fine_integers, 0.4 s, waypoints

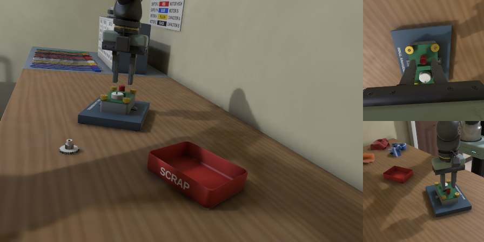R 627 368 97, 0 0 -100, 91 -41 0, 30. Camera 449 -385 256, 42 85 -32, 91 -40 14
62715,36767,9689,26348,17070,52,2999

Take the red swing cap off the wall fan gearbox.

62621,36770,7532,26348,17078,70,3000
